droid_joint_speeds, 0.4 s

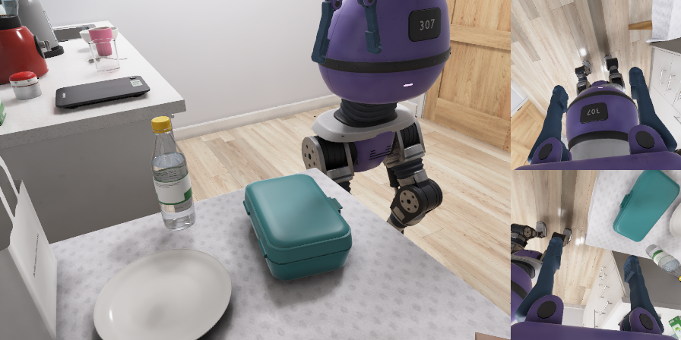R joints -21 120 13 105 114 -73 21, 428 -453 294, 1 -1 -100, -1 -100 1, 100. L joints 110 2 -83 91 -70 97 -89, 372 -64 390, 0 0 -100, 0 -100 0, 100. Torso joints 248. Camera 983 -869 443, -81 33 -48, 41 91 -6

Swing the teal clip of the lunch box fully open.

[0.35, -0.42, -0.28, -0.09, -0.53, -0.09, 0.03, 0.00, 0.00, 0.00, 0.00, 0.00, 0.00, 0.00, 0.00, 0.00, 0.001]
